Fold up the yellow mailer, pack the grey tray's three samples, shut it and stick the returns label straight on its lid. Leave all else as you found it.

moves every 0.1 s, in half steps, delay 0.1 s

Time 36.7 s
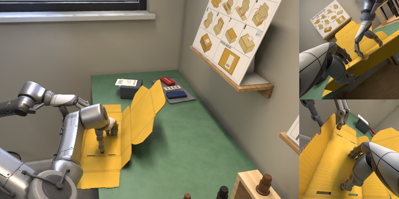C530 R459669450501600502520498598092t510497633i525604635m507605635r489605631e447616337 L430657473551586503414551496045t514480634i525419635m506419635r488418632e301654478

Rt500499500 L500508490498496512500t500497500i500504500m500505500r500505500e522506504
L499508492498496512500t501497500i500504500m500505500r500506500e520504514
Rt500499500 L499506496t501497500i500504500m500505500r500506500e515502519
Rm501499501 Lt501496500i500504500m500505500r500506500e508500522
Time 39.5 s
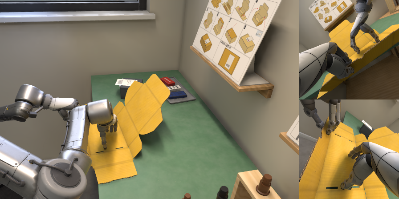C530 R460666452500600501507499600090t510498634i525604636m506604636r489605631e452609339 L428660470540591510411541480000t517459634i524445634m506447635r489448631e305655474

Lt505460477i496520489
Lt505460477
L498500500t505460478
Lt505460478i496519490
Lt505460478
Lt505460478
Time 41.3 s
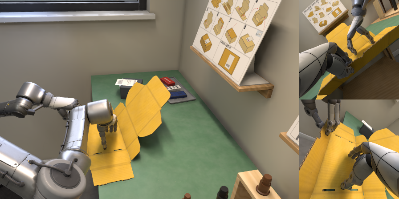C530 R460666452500600501507499600090t510498634i525604636m506604636r489605631e452609339 L428660469541591504409541492000t517458634i525444634m508447635r488450630e304654484

L500500500500518500500t504460478
L500500502500514500500t504460478
Lt504460478
Lt504460478i495520489r500504498
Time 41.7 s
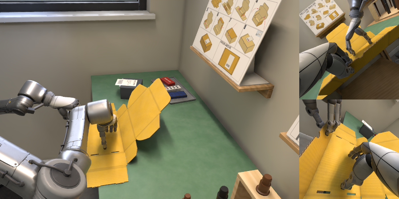C530 R460666452500600501507499600090t510498634i525604636m506604636r489605631e452609339 L428660470541591501409541499000t517458634i525444634m508447635r489450631e305653491

Lt504460478
R498500500 Lt502469485i496515492m497510494r500503498
R500508500 Lt500489496i500505498m499503498r500501499
R500518500500502500500 L500502500t500501500i503500500m501500500r501500500
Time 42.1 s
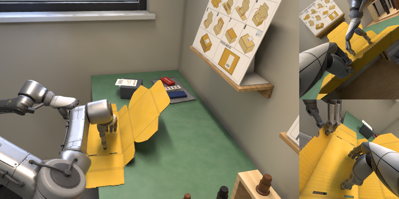C530 R460666452500600501507499600090t510498634i525604636m506604636r489605631e452610339 L428660470541591501409541500000t517458634i522445634m507447635r489449631e305653492

R502524500500504500500 Li504499500m502500500r500499500
R502524500 Lt500500499i501499500m501499500
Lt500500499i501499500m500499500r500498500
R501518496 Lt500502500i501497500m500497500r500497500
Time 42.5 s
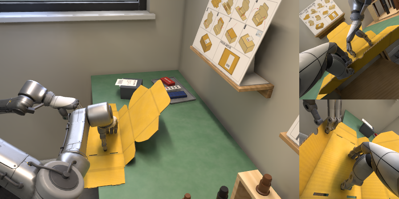C530 R460669453500600502509498600090t510497634i525604636m507603635r489605631e450612340 L428660470541591501409541500001t517461634i525443634m509445635r489448631e305653492

Rm499502501 Lt499505500i500492500m500491499r500491500
Rt500502500m499503501 Lt498509501i500489501m499486500r500485501
Lt498510500i499488501m499486500r500489500
Rt500503500m499504501 L498500502t498510501i499489501m499488501r500487500
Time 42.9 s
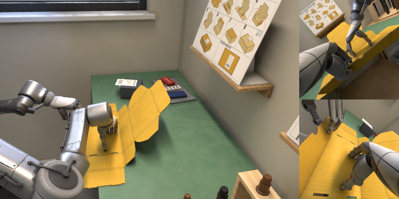C530 R460669453500600501509499600090t510497634i525604636m507602635r489605631e450612340 L428660470541591501409541500015t516467634i526435635m508436634r489439631e305653492

L495500515501500496500t498509500i500489500m499489500r500486500
L491502529499498494500t498510500i500489500m499489500r500487500
L488502536499498492500t498510500i500489500m499489500r500487500
Rt500503501m498504501 L487502538500498490500t499508500i500492500m500492500r500491500
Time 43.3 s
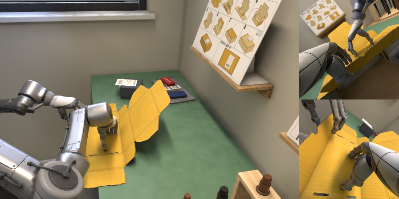C530 R460669453500600501509499600090t510497633i525604636m507603635r489605631e450612340 L427661473543590501410543499042t514479634i525421635m507421635r489421631e302651493

Rt500504501m498505501 L487504538502498490500t499504500i500496500m500496500
L489504539501498492500t500501500
Rm498505502 L490504537499498492500
L488504536499498492500
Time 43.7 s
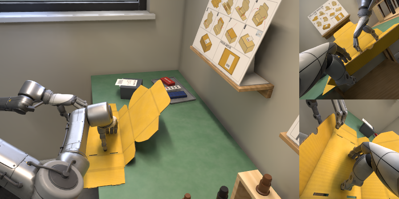C530 R460669453500600501509499600091t510497633i525604636m507604635r489605631e451612340 L425661481549587501413549498057t513486634i525413635m507413635r489413631e295648495

Rt501504501 L487504538502496490500
Rm498505501 L489502539502496490500
Rt501505501 L490502537501498492500
Rm498506501 L490504535499498492500
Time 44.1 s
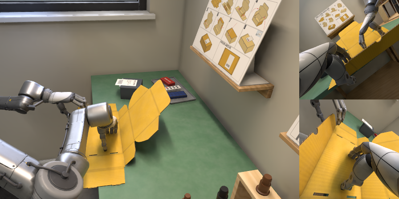C530 R460668453500600502509498600090t510497634i525604636m506603636r489605631e450612340 L423662488554584502416554497057t513486634i525413635m507413635r489412631e289645495

L492502523
hold
L500500500
hold
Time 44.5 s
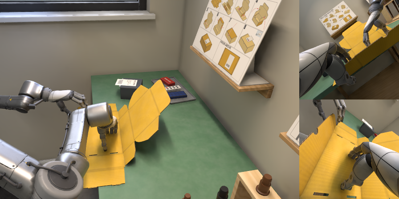C530 R460668453500600502508498600090t510497634i525604636m506604636r489605631e450612340 L421662494557582503418558496057t513486634i525413635m507413635r489412631e286644496

hold
Rt501505501
Rm499507500 L502500500
L504500501
hold
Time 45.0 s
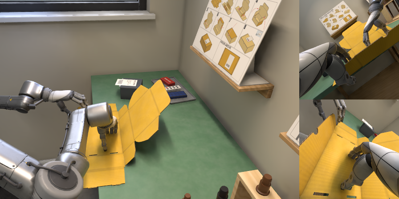C530 R460668453500600502508498600090t510498634i525604636m506604635r489605631e450612340 L422662494557582503418557496057t513486634i525413635m507413635r489412631e286644496

Rt501505501
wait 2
Rm499505501 L519490507500510500500
L538478513500522500500
L552466515500526500500
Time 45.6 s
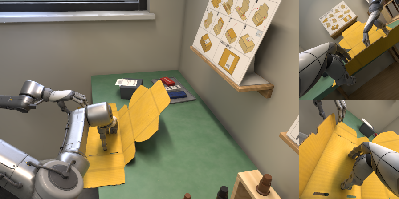C530 R460669452500600501509499600091t510498634i525604636m506605635r489605631e451612340 L422662494557582502418557496057t513486634i525413635m507413635r489412631e288644499

Rm499504501 L555462511500524500500
Rm499504501 L559464498500526500500
L558468481500528500500
Rt501506500 L551474464500530500500t501497499
